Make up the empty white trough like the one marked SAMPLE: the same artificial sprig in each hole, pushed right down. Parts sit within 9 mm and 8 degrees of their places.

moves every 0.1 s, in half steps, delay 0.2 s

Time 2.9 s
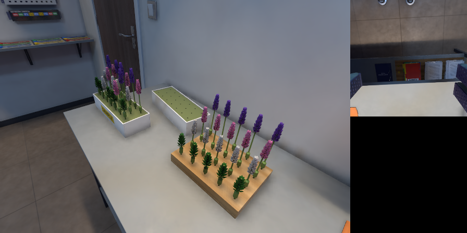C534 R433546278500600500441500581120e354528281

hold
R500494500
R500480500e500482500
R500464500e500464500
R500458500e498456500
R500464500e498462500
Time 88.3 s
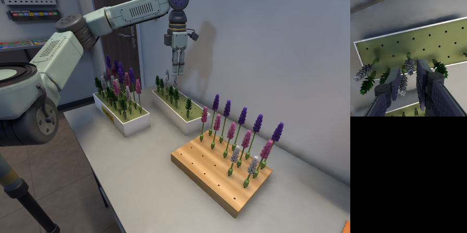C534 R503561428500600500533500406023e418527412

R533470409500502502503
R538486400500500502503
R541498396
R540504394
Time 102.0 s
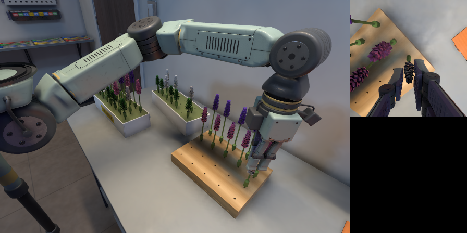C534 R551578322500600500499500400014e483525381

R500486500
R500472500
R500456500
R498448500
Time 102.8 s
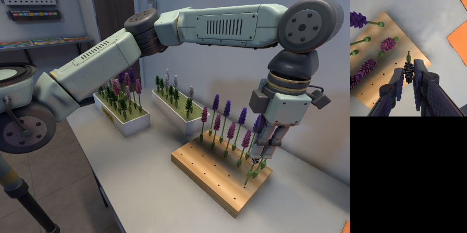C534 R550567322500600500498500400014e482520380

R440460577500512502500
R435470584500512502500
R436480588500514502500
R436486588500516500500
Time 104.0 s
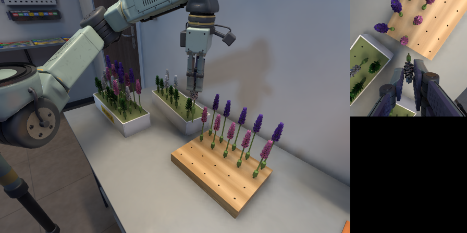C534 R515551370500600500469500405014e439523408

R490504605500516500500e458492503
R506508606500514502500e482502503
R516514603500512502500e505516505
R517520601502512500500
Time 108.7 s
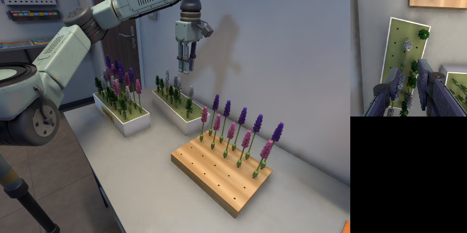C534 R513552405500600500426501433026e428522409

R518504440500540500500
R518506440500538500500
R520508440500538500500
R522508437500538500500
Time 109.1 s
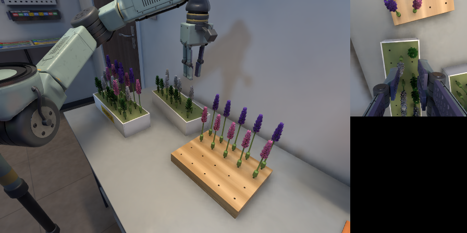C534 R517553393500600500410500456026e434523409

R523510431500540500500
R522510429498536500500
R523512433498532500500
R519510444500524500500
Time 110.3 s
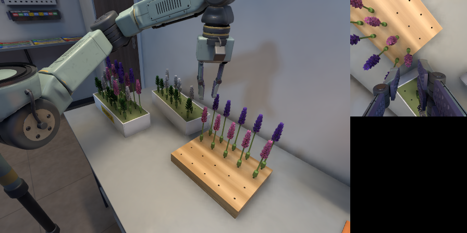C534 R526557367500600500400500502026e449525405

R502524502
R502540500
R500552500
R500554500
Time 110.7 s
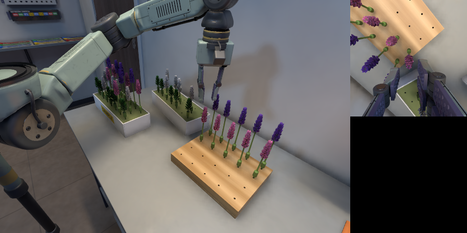C534 R526559367501600500400501502026e449526406

R500546500
R500532500
R500518500
hold
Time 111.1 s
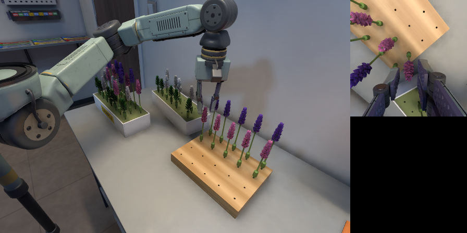C534 R526570367500600500400500502026e449531408

hold
hold
R500500500500500502485
hold
hold
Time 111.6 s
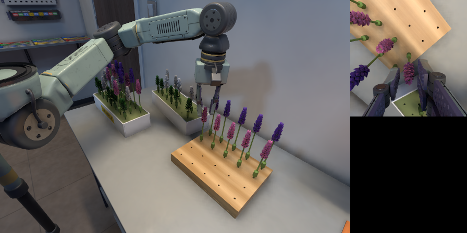C534 R526572367500600500400500502026e449532408

hold
hold
hold
hold
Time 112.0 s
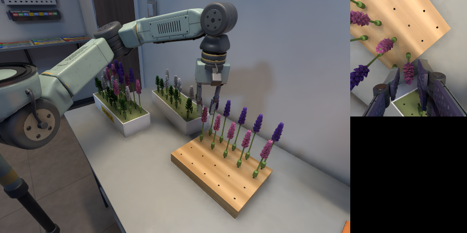C534 R526572367500600500400500502025e449532408

hold
hold
R500500500500500500495
hold
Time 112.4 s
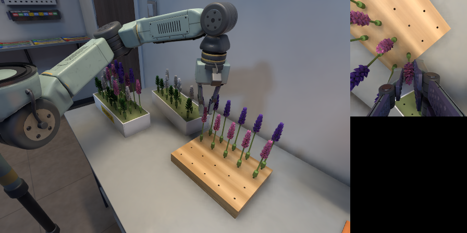C534 R526572367500600500400500502014e449532408

hold
R500486500
R500472500
R500458500
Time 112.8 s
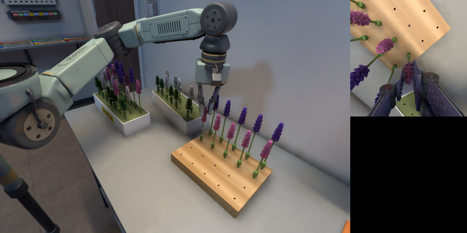C534 R526572367500600500400500502013e449532408

R500448502
R502440510
R501438520
R503444542
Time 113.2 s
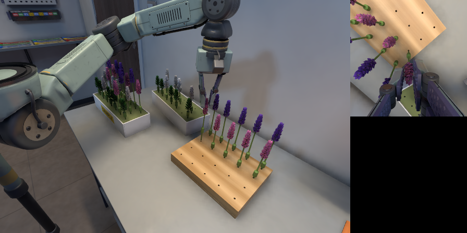C534 R526562367500600500400500502013e449528407

R507452566
R511466587
R511478598500500500500
R508488606e478482500
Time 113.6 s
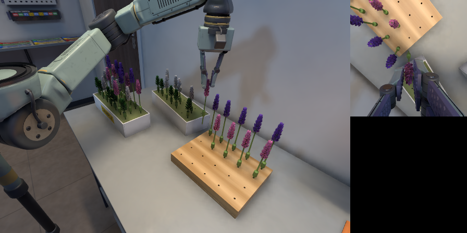C534 R527551377500600500400500502013e448524405

R501494611e474480500
R488496608
R478500607
R465502605
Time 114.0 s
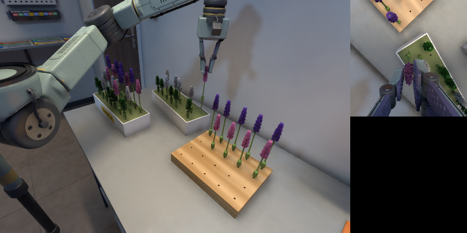C534 R528549399499600499400499502013e445521405

R456504599
R449504594
R443504593
R442504589
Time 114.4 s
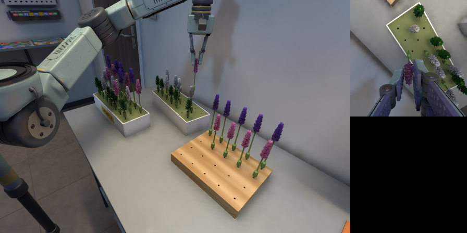C534 R520549420500600500400500502013e439523408

R440504587
R446504576
R456502564
R471502544
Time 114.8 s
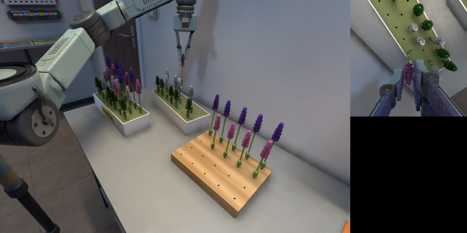C534 R508550438500600500400500502013e431524410

R480500528
R492500512
hold
hold
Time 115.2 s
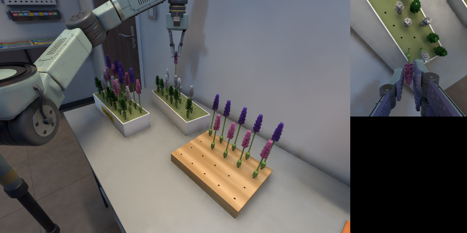C534 R502550447500600500400500502013e428525411

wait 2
R502516498
R501530496
R502536498
R500528498e486504502
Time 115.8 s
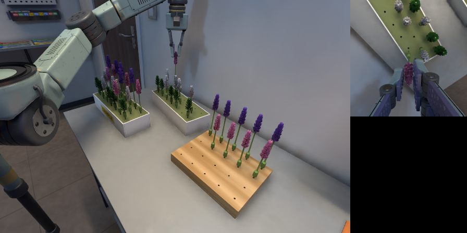C534 R502551447500600500400500502013e427525411

R500522498e487494498
R500520500e487494498
Re494498499
hold
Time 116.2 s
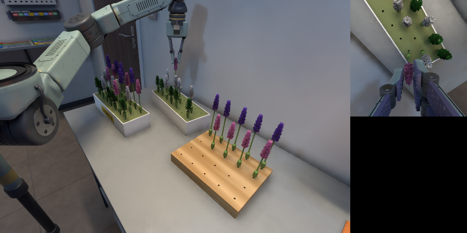C534 R502557446500600500400500502013e425527412

R500500500
hold
R500502500
R500512500
R500524500
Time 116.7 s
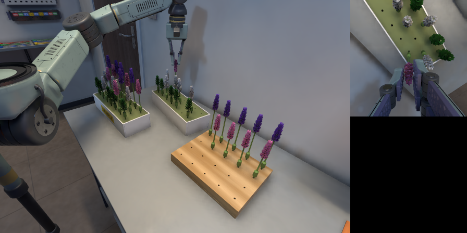C534 R503559446500600500400500502013e424526411

R500528500
R500522500
hold
hold
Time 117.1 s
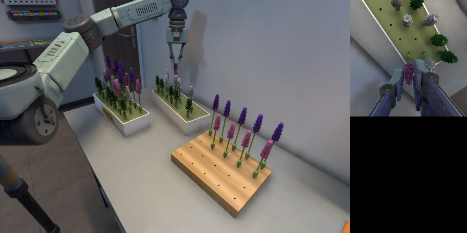C534 R503563446500600500400500502013e423528412

R500502500500500500510
hold
hold
hold
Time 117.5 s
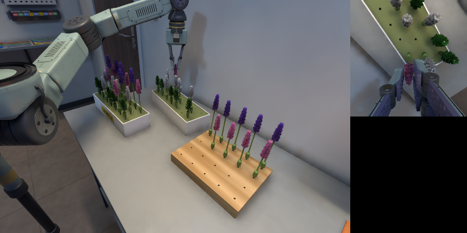C534 R502564446500600500400500502015e423529412

R500498500
R500488500
R500474500
R500456498
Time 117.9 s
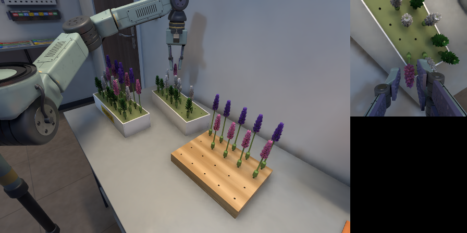C534 R502564446500600500400500502023e423529412

R502446498
R506440487
R511438470
R520450442
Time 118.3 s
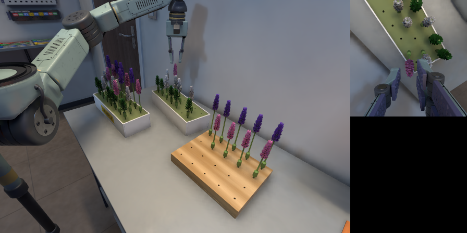C534 R503555446500600500400500502023e425525411

R530466416
R534486401
R537498396
R536506392
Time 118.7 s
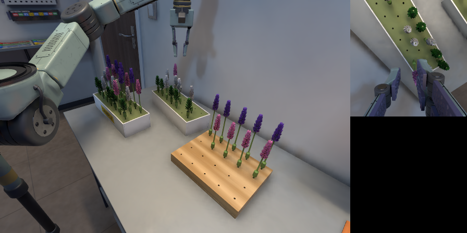C534 R507546432500600501400500502023e427519408

R538510392
R537514394
R537516394
R539518394
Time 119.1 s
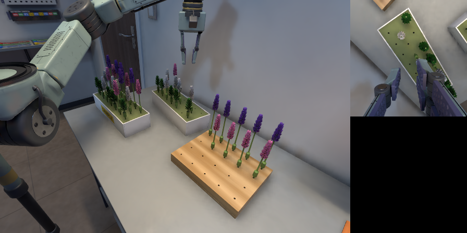C534 R515547411500600501400500502023e430518407

R539518394
R537518396e542490485
R537518394e545488480
R537520394
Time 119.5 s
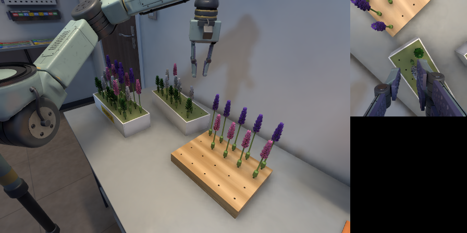C534 R523550389500600501400500502023e437517405

R536520400
R535518407e555504480
R529516422e558522486
R519512446e541526493
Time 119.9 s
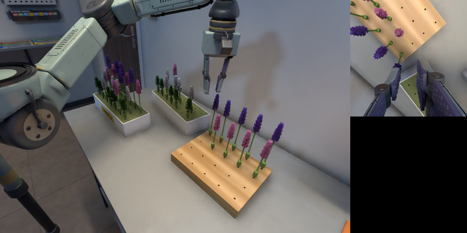C534 R531554368499600501400499502023e448515401

R513508469
R506502485
hold
hold
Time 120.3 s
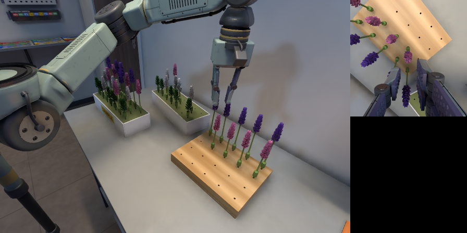C534 R535557358500600500400500502023e457518398

hold
R500508500
R500518500
R500534502
R500546502
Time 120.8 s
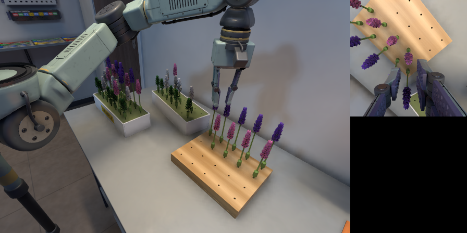C534 R535558357500600500400500502023e457518398

R500552500
R500554500
R500538500
R500524500
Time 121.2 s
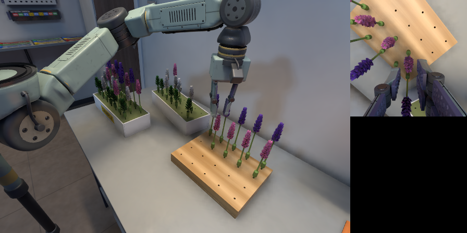C534 R535567358500600500400500502023e457522400

R500512500
R500504500
hold
R500498500500500500487
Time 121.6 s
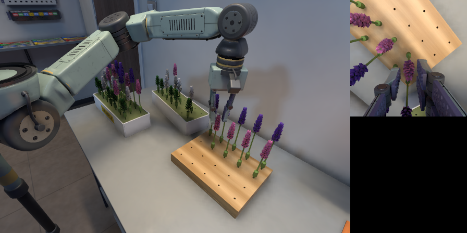C534 R535572358500600500400500502023e457525402

hold
R500500500
hold
hold
hold
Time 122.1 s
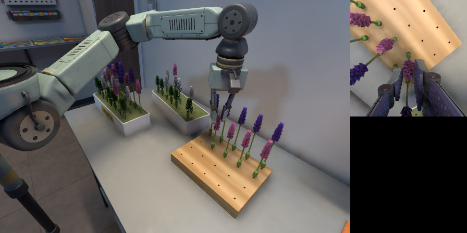C534 R535572358500600500400500502016e457525402

R500500500500500500496
hold
hold
hold
